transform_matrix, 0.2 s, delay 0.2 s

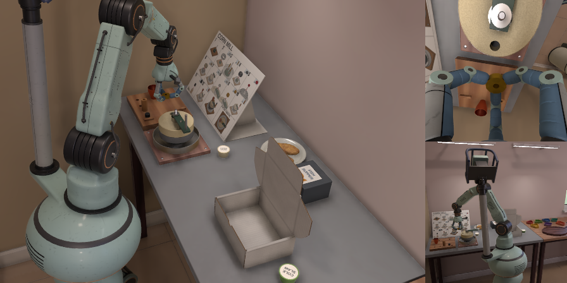R 415 241 159, 1 0 -100, -79 62 -1, 23, tips 0 -20 131, 17 10 131, -17 9 132. Base. Camera -474 -962 1082, 55 58 -60, 74 -67 3
matrix: -0.618 -0.786 0.006 0.415 -0.786 0.618 -0.001 0.241 -0.003 -0.006 -1.000 0.159; gripper: 0.023; thumb: 0.000 -0.020 0.131; index: 0.017 0.010 0.131; middle: -0.017 0.009 0.132
base: 0.000 0.000 0.000

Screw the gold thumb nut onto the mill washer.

matrix: -0.128 -0.992 0.007 0.402 -0.992 0.128 0.000 0.184 -0.001 -0.007 -1.000 0.187; gripper: 0.008; thumb: 0.000 -0.014 0.129; index: 0.008 0.005 0.126; middle: -0.008 0.005 0.127
